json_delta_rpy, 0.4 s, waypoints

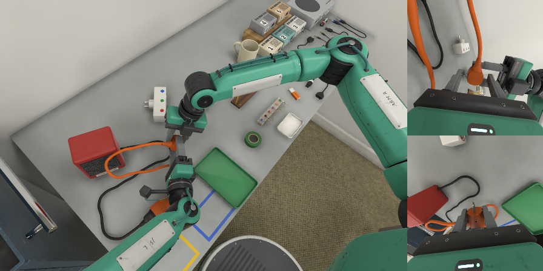R 635 -107 122, 9 34 -94, -66 -69 -31, 36. L 616 -89 126, 75 -65 -16, -9 -33 94, 60. Camera 399 126 764, 25 -42 -87, -75 -66 10

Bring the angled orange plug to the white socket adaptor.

{"right": {"position": {"x": 0.1, "y": 0.1, "z": 0.6}, "rotation": {"roll": 0.2, "pitch": 0.0, "yaw": -0.1}, "grip": 0.24}, "left": {"position": {"x": -0.4, "y": 0.4, "z": -0.1}, "grip": 0.23}}
